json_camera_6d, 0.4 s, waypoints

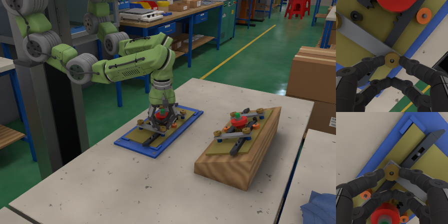R -22 46 1105, -1 89 45, -98 8 -17, 18, tips 18 -17 146, 18 17 146, -18 6 142, -18 -5 142. L -26 -40 1275, -1 89 45, -100 2 -5, 18, tips 19 16 147, 18 -17 147, -18 -6 143, -18 5 143. Base. Camera 598, 0 -89 -45
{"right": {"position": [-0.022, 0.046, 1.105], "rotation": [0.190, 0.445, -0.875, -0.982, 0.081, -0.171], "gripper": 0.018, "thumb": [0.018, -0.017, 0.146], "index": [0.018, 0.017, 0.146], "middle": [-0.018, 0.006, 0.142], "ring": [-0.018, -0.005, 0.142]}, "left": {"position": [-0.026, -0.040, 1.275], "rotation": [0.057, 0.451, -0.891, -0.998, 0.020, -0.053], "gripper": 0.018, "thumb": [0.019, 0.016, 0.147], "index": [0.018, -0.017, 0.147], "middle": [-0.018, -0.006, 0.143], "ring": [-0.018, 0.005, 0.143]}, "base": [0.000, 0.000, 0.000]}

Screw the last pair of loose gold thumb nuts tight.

{"right": {"position": [-0.006, 0.048, 1.101], "rotation": [-0.684, 0.321, -0.655, -0.729, -0.313, 0.609], "gripper": 0.003, "thumb": [0.019, 0.005, 0.135], "index": [0.018, -0.016, 0.129], "middle": [-0.018, -0.013, 0.131], "ring": [-0.018, 0.014, 0.131]}, "left": {"position": [-0.011, -0.037, 1.269], "rotation": [-0.781, 0.281, -0.558, -0.625, -0.359, 0.693], "gripper": 0.003, "thumb": [0.019, -0.002, 0.140], "index": [0.018, 0.008, 0.136], "middle": [-0.018, 0.006, 0.137], "ring": [-0.018, -0.007, 0.137]}, "base": [0.000, 0.000, 0.000]}
